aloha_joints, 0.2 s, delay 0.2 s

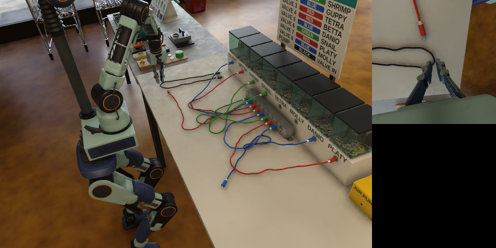R joints -14 31 42 111 -24 43 -32, 324 364 51, -2 11 -99, -98 -18 0, 15. Torso joints 272. Base. Camera 71 -1128 929, 19 75 -63, 94 -32 -10
[-0.244, 0.547, 0.740, 1.946, -0.412, 0.743, -0.557, 0.11, 0.272, 0.000, 0.000, 0.000]

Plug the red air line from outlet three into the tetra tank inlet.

[-0.226, 0.566, 0.767, 1.939, -0.430, 0.757, -0.649, 0.11, 0.272, 0.000, 0.000, 0.000]
